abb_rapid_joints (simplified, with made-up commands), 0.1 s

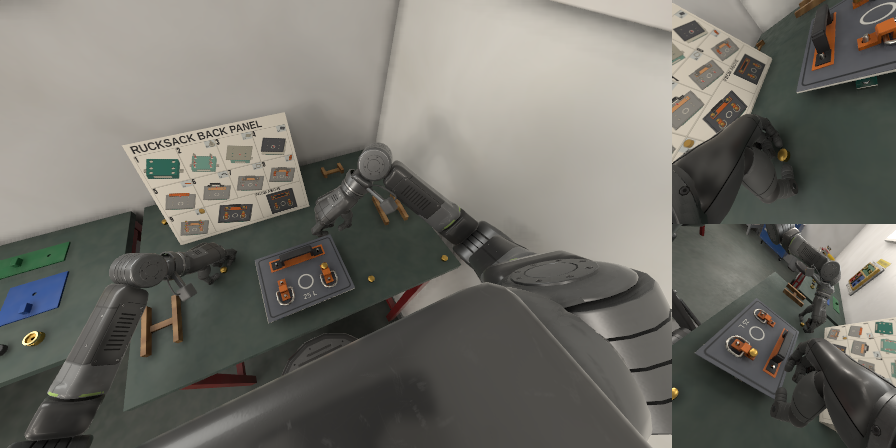R joints 27 38 -27 113 77 -89 -44, 362 -148 957, 0 0 -100, 2 100 0, 15, tips 17 26 106, 17 68 108, 6 43 74, -10 40 66, -22 39 60. L joints 18 35 -28 101 56 -66 -28, 429 171 846, 0 0 -100, -58 82 -1, 17, tips 17 -25 106, 17 -69 107, 6 -43 75, -10 -40 66, -21 -39 60. Torso joints 383. Base. Head -23 55. Camera 58 -28 1464, 53 -22 -82, -39 -92 0
T_ROB_R: MoveAbsJ [27.1,37.6,-26.8,112.8,77.4,-89.2,-44.3], v10, fine, tool0;
T_ROB_R: g_MoveTo 14.6;
T_ROB_R: Set_thumb [16.7,25.9,106.4];
T_ROB_R: Set_index [17.1,67.7,107.8];
T_ROB_R: Set_middle [5.8,43.2,73.9];
T_ROB_R: Set_ring [-10.2,40.5,65.9];
T_ROB_R: Set_little [-21.8,39.5,59.7];
T_ROB_L: MoveAbsJ [17.8,34.7,-27.9,100.5,55.7,-65.5,-27.8], v10, fine, tool0;
T_ROB_L: g_MoveTo 16.5;
T_ROB_L: Set_thumb [16.8,-24.6,106.4];
T_ROB_L: Set_index [17.0,-69.0,107.4];
T_ROB_L: Set_middle [6.1,-43.3,74.6];
T_ROB_L: Set_ring [-9.8,-40.2,66.0];
T_ROB_L: Set_little [-21.4,-38.9,59.9];
Set_torso [383.2];
Set_base [0.0,0.0,0.0];
Set_head [-22.9,55.0];

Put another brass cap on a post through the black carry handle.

T_ROB_R: g_MoveTo 14.5;
T_ROB_R: Set_thumb [16.7,26.0,106.4];
T_ROB_R: Set_index [17.0,67.5,107.7];
T_ROB_R: Set_middle [5.8,43.5,73.6];
T_ROB_R: Set_ring [-10.2,40.5,65.6];
T_ROB_R: Set_little [-21.5,39.5,59.9];
T_ROB_L: MoveAbsJ [17.8,34.6,-27.9,100.6,55.6,-65.6,-27.7], v10, fine, tool0;
T_ROB_L: g_MoveTo 15.1;
T_ROB_L: Set_thumb [17.3,-27.0,106.5];
T_ROB_L: Set_index [17.3,-66.6,107.4];
T_ROB_L: Set_middle [6.1,-43.4,74.2];
T_ROB_L: Set_ring [-10.6,-40.3,66.1];
T_ROB_L: Set_little [-20.8,-39.0,59.8];
